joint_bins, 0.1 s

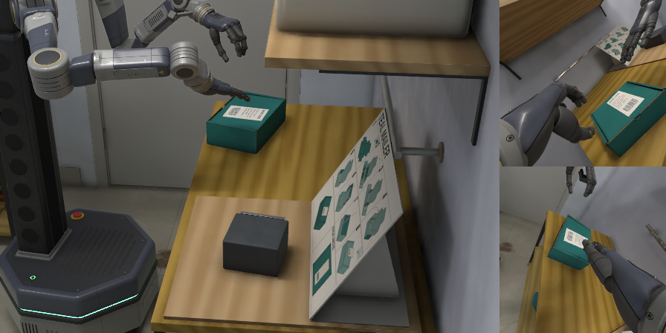R joints 55 79 -83 71 110 -68 -57, 557 -244 145, 2 5 -100, 40 92 5, 30, tips 55 103 75, 27 143 97, 4 153 102, -17 145 97, -40 123 85. L joints 7 18 -13 114 25 -67 -16, 535 82 191, 44 -24 -87, -76 41 -50, 51, tips 15 -14 125, 24 -79 125, 7 -79 126, -10 -40 66, -21 -40 59. Torso joints 550. Base. Camera 977 -1875 985, -17 85 -50, 98 20 1

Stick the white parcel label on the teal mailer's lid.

done
